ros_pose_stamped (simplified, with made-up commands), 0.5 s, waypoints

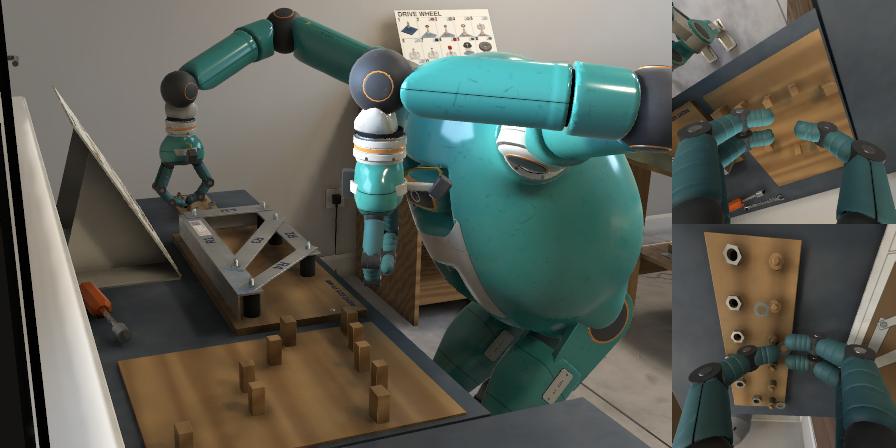R 493 -391 18, 0 0 -100, 99 11 0, 5, tips 0 -13 130, 12 9 131, -12 8 130. L 430 402 137, 0 -1 -100, 51 86 -1, 19, tips 0 19 129, 12 -18 131, -12 -17 130. Base. Camera 830 1262 504, -36 -88 -30, -93 37 1
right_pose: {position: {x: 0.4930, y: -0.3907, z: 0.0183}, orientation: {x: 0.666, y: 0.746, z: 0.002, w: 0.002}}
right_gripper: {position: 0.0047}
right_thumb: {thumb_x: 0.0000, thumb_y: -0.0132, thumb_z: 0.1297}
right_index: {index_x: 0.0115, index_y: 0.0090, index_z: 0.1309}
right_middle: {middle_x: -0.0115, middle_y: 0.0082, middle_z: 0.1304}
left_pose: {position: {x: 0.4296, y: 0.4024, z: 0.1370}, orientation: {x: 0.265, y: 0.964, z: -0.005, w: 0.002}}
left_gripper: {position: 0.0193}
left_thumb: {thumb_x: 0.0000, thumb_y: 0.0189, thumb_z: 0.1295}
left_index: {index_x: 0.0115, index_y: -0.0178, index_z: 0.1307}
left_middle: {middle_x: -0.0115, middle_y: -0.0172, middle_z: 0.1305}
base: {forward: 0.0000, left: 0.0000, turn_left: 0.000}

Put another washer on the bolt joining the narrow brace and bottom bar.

right_pose: {position: {x: 0.4688, y: -0.2917, z: 0.0789}, orientation: {x: 0.667, y: 0.745, z: 0.001, w: 0.002}}
right_gripper: {position: 0.0001}
right_thumb: {thumb_x: 0.0000, thumb_y: -0.0102, thumb_z: 0.1287}
right_index: {index_x: 0.0115, index_y: 0.0059, index_z: 0.1293}
right_middle: {middle_x: -0.0115, middle_y: 0.0068, middle_z: 0.1294}
left_pose: {position: {x: 0.4296, y: 0.4024, z: 0.1370}, orientation: {x: 0.260, y: 0.966, z: -0.006, w: 0.003}}
left_gripper: {position: 0.0192}
left_thumb: {thumb_x: 0.0000, thumb_y: 0.0195, thumb_z: 0.1292}
left_index: {index_x: 0.0115, index_y: -0.0175, index_z: 0.1308}
left_middle: {middle_x: -0.0115, middle_y: -0.0179, middle_z: 0.1306}
base: {forward: 0.0000, left: -0.0002, turn_left: 0.000}
